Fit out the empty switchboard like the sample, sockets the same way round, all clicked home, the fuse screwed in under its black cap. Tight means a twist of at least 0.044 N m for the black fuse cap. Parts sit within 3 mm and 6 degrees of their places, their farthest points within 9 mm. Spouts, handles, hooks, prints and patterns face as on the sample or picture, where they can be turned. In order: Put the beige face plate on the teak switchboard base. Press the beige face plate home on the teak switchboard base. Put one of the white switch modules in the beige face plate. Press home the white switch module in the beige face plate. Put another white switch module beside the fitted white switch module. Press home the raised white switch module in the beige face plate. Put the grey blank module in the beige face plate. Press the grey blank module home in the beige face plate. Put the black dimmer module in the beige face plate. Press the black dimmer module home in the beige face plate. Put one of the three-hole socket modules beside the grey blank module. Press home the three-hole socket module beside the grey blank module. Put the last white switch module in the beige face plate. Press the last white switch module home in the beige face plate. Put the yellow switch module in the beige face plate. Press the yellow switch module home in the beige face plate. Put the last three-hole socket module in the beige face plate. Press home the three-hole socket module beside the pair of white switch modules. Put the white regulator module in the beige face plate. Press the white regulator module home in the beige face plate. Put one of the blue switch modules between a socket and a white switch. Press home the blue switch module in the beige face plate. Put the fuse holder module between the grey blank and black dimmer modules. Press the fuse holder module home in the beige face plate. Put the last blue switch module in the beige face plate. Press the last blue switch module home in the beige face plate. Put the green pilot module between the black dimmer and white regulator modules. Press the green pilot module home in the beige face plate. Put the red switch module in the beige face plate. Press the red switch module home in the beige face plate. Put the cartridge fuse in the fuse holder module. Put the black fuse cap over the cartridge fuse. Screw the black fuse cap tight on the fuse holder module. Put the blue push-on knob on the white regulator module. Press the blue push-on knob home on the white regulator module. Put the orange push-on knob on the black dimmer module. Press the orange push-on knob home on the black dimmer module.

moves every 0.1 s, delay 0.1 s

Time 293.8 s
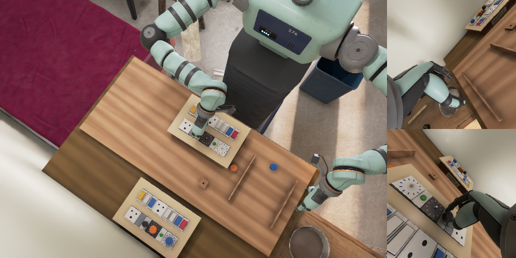C576 R505756306500600499445499417006t508526605i519550605m506538558e466715380 L588737246499600500556500583037t513494604i513427605m505463563e670684294

Rt508512496
hold
Rt501499499i499501499
Rt500496499i499504499
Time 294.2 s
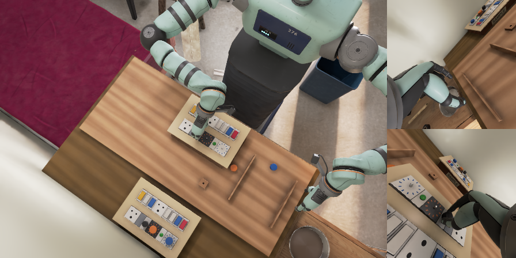C576 R505756306500600499445499417007t515525604i513552605m506538558e466715380 L588737246499600500556500583037t513494604i513427605m505463563e670684294

Rt499495500i499504500
Rt496497500i503502500
Rt490500500i508500500
Rt487504500i512496500
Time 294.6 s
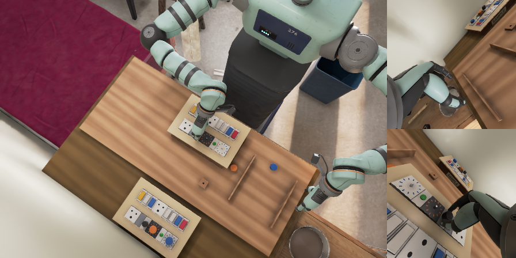C576 R505756306500600499445499417013t512521604i514556605m506538558e466715380 L588737246499600500556501583037t513494604i513427605m505463563e670684294

Rt488506500i511494500
Rt495507500i504493500
Rt503510499i497490498
Rt509512498i493488496
